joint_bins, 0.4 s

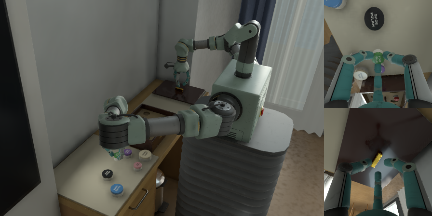R joints 93 70 -106 86 -115 92 -102, 464 -509 71, 0 0 -100, 0 -100 0, 32, tips 0 -24 147, 21 12 146, -20 12 147. L joints 96 50 -110 115 113 -88 -65, 441 247 78, 0 -1 -100, 91 41 0, 25, tips 0 21 146, 17 -10 145, -18 -10 146. Torso joints 361. Base. Camera -150 1165 985, 34 -78 -52, -90 -42 5

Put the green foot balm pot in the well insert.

128 128 128 128 128 128 128 58 128 128 128 128 128 128 128 128 128 132 126 128 130 133 126 132 18 128 128 128 128 128 128 128 128 128 128 128 128 128
